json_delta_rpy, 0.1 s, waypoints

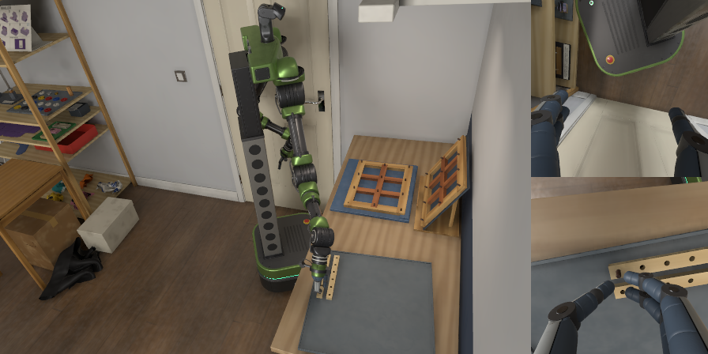R 37 -856 845, 1 1 -100, 48 88 1, 12, tips 0 -15 145, 12 14 147, -12 14 146. L 89 214 685, 7 -3 -100, -92 39 -7, 126, tips 0 75 145, 12 -74 147, -12 -74 147. Base. Camera -142 -1860 2205, 2 80 -60, 98 -13 -13

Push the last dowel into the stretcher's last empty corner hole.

{"right": {"position": {"x": -0.4, "y": -2.1, "z": -4.9}, "rotation": {"roll": -0.4, "pitch": 0.2, "yaw": 0.4}, "thumb": {"thumb_x": 0.0, "thumb_y": -0.2, "thumb_z": -1.1}, "index": {"index_x": 0.0, "index_y": -0.7, "index_z": -0.1}, "middle": {"middle_x": 0.0, "middle_y": 0.1, "middle_z": 0.0}}, "left": {"position": {"x": 0.3, "y": 0.3, "z": -0.1}, "rotation": {"roll": -0.1, "pitch": 0.1, "yaw": 0.0}}, "base": {"forward": 0.2, "left": 0.6, "turn_left": 0.0}}
